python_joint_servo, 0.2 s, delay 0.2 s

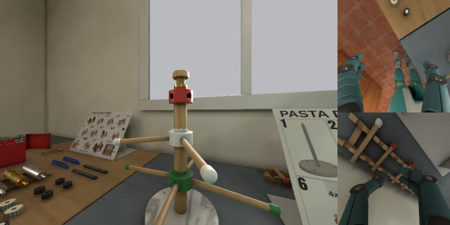R joints 74 124 -108 72 -43 67 46, 174 -735 110, 13 12 -98, 14 98 13, 24, tips 0 -21 146, 12 20 146, -12 20 147. L joints 94 65 -68 109 -78 94 -24, 419 179 189, -1 -1 -100, 0 -100 1, 126, tips 0 75 145, 12 -74 147, -12 -74 147. Torso joints 485. Base. Head -31 0. Camera 186 -46 255, 86 -51 0, -51 -86 0
right.servo_j([1.293, 2.162, -1.889, 1.252, -0.749, 1.170, 0.811])
right.gripper.move(0.024)
right.move_thumb(0.000, -0.021, 0.146)
right.move_index(0.012, 0.020, 0.146)
right.move_middle(-0.012, 0.020, 0.147)
left.servo_j([1.638, 1.130, -1.189, 1.907, -1.353, 1.633, -0.423])
left.gripper.move(0.126)
left.move_thumb(0.000, 0.075, 0.145)
left.move_index(0.012, -0.074, 0.147)
left.move_middle(-0.012, -0.074, 0.147)
torso.move(0.485)
base.move(0.000, 0.000, 0.000)
head.move(-0.533, 0.000)

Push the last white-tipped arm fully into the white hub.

right.servo_j([1.127, 2.090, -1.951, 1.089, -0.694, 1.124, 1.331])
right.move_index(0.012, 0.019, 0.146)
right.move_middle(-0.012, 0.020, 0.146)
left.servo_j([1.636, 1.128, -1.191, 1.905, -1.354, 1.633, -0.425])
